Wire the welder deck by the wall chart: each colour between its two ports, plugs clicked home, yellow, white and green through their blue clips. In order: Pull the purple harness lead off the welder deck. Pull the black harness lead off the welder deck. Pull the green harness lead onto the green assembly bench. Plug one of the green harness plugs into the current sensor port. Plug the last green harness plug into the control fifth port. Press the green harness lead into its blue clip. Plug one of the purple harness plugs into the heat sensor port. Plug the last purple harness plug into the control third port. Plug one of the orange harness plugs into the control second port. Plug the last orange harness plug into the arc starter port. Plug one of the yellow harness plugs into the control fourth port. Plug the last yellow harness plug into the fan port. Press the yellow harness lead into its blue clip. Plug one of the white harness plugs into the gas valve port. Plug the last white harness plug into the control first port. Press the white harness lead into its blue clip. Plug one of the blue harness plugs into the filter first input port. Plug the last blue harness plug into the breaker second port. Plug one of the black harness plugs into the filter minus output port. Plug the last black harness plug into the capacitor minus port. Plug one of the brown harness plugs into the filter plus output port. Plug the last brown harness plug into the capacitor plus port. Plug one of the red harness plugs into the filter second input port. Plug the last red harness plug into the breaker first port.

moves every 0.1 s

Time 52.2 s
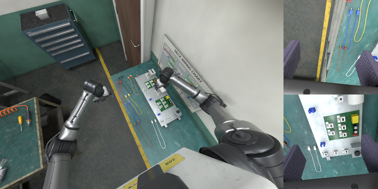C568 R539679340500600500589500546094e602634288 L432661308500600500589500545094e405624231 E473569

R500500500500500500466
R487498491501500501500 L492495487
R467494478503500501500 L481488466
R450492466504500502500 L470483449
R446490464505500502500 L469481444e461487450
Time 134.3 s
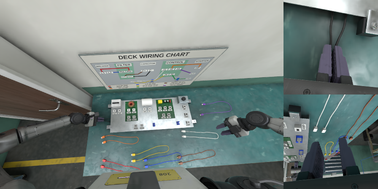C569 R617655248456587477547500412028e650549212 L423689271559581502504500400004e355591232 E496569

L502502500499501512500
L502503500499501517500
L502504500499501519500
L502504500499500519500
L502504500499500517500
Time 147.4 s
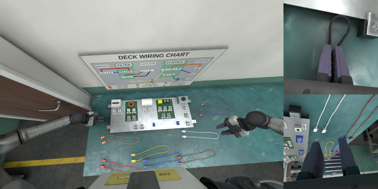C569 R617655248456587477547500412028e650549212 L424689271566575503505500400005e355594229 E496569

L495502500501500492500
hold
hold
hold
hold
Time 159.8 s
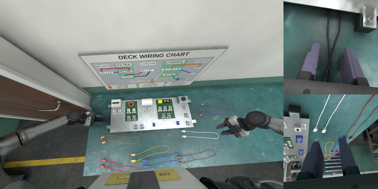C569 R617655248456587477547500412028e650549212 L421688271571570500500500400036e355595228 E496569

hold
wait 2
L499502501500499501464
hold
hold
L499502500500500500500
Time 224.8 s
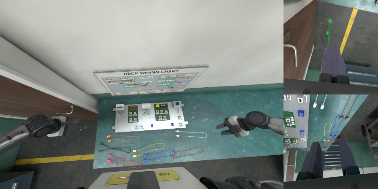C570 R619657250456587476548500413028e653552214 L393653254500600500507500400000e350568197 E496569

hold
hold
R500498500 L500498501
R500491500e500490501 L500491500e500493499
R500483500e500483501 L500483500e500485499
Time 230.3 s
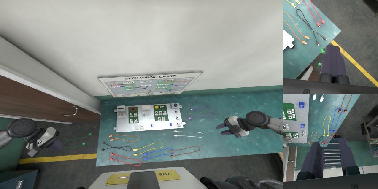C569 R620655252456587476548500412028e653549216 L397637231542575448422500438000e351559191 E496569

B500497500
B500487500
L501501500 B500472500
B500457500
B500447500
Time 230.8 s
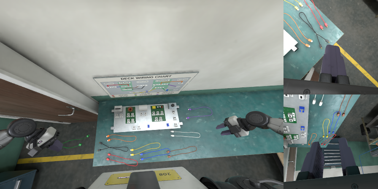C569 R622656250456587476548500412028e656550215 L400638229542575448422500437000e354560190 E496569

B500440500
B500437500
B500437499
B500442499
B500451500
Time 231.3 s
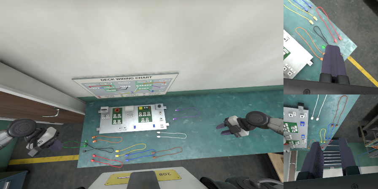C569 R626655257457587475549500413028e659549222 L404638233542575449423500436000e358559193 E496569

B500463500
B500478500
hold
hold
hold
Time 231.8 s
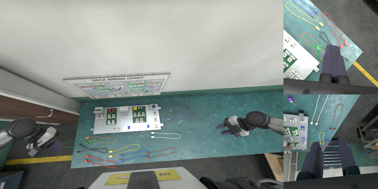C569 R618656245456587476548500412028e652550209 L396638225541575448422500438000e349560186 E496569

hold
hold
hold
hold
hold
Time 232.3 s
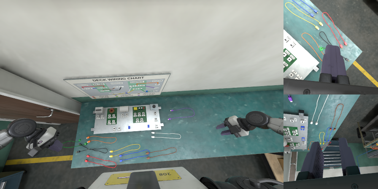C569 R619656245456587476548500412028e652550209 L396638225541575448422500438000e350560186 E496569

hold
hold
hold
hold
hold
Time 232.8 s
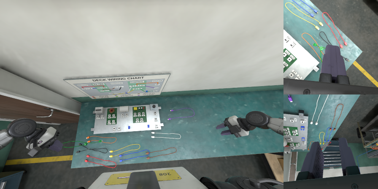C569 R619656245456587476548500412028e652550209 L396638225541575448422500438000e350560186 E496569

hold
hold
hold
hold
hold
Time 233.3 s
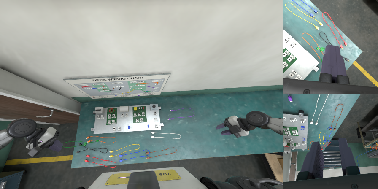C569 R619656245456587476548500412028e652550209 L396638225541575448422500438000e350560186 E496569

hold
hold
hold
hold
hold
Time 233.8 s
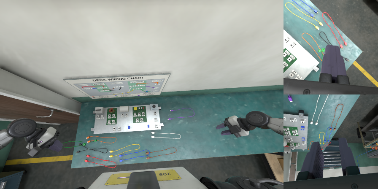C569 R619656245456587476548500412028e652550209 L396638225541575448422500438000e350560186 E496569

hold
hold
hold
hold
hold
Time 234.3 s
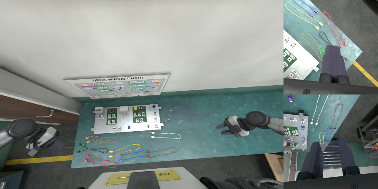C569 R619656245456587476548500412028e652550209 L396638225541575448422500438000e350560186 E496569

hold
hold
hold
hold
hold
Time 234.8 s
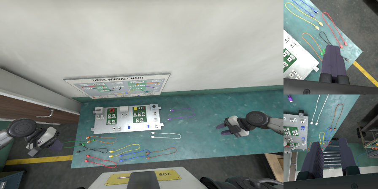C569 R619656245456587476548500412028e652550209 L396638225541575448422500438000e350560186 E496569

hold
hold
hold
hold
hold
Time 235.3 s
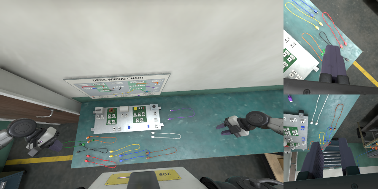C569 R619656245456587476548500412028e652550209 L396638225541575448422500438000e350560186 E496569

hold
hold
hold
hold
hold
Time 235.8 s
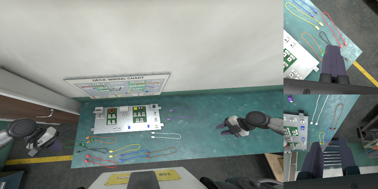C569 R619656245456587476548500412028e652550209 L396638225541575448422500438000e350560186 E496569

hold
hold
hold
hold
L504500500
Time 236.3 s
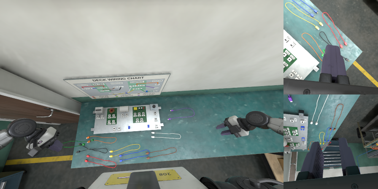C569 R619656245456587476548500412028e652550209 L396638225541575448422500438000e350560186 E496569

L508500501
L514500502500501500500
L519499503499501499500
L525499503499501499500
L529500503
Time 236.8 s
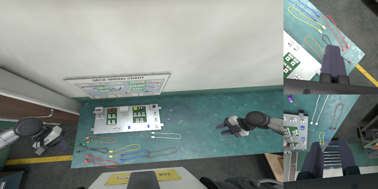C569 R619656245456587476548500412028e652550209 L403638226541574447421500439000e349563190 E496569

L531500503499501499500
L531500504
L531500504499501499500
L530500504
L530500504500501500500
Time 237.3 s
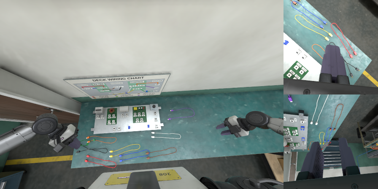C569 R619656245456587476548500412028e652550209 L420638228541573445420500440000e349572200 E496569

L530501505500501500500
L530502505499501499500
L529503505499501499500
L529504505
L529504505
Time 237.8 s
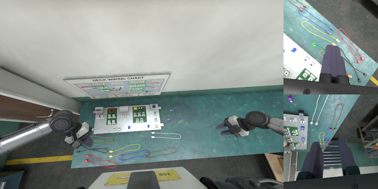C569 R619656245456587476548500412028e652550209 L434639230540572443419500442000e351584212 E496569

L529506505
L529508503e512521527
L528510501
L527512499
L525515495500499500500
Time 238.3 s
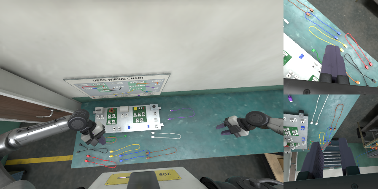C569 R619656245456587476548500412028e652550209 L450644231540572444419500442000e358596225 E496569

L522518493501498500500
L519519493501497500500
L518520494501497501500
L519520495501497501500
L520520495501496501500
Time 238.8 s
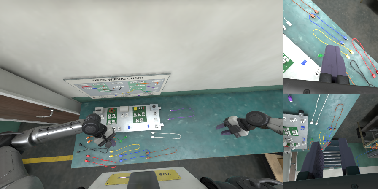C569 R619656245456587476548500412028e652550209 L460653228542573446421500439000e364607230 E496569

L521520495502496501500
L521521496502496501500
L522522496501495501500
L522522496501495501500
L523522497502495501500
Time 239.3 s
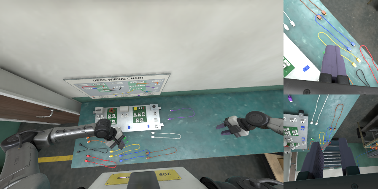C569 R619656245456587476548500412028e652550209 L472665226545575451427500432000e372618232 E496569

L524523497502495501500
L524524497501495502500
L525524497501495502500
L526525497502494501500
L525525497502494501500
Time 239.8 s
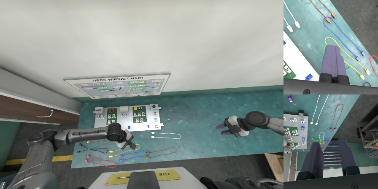C569 R619656245456587476548500412028e652550209 L485678224547577458433500426000e383631232 E496569

L525526497501495502500
L526526498501495502500
L526527497502494501500
L526528497502494501500
L526528498502494502500
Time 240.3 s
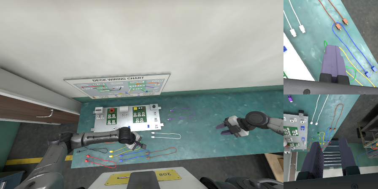C569 R618656245456587476548500412028e652550209 L498692222549580464441500419000e396642229 E496569

L526528499501495502500
L525528498501495502500
L525529498502495502500
L526528498502495502500
L526528499501495502500
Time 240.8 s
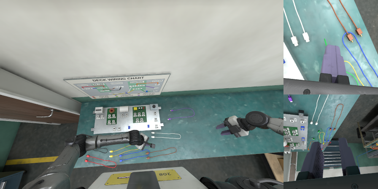C569 R619656245456587476548500412028e652550209 L512707221549582470448500414000e410650225 E496569

L526526499501496501500
L525526499501497501500
L525525498501497501500
L525525499
L524524499500498501500
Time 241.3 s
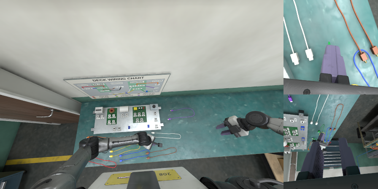C569 R619656245456587476548500412028e652550209 L525721220549583474453500412000e426656222 E496569

L523523499
L523521499
L522520499501499500500
L521519499
L518518498
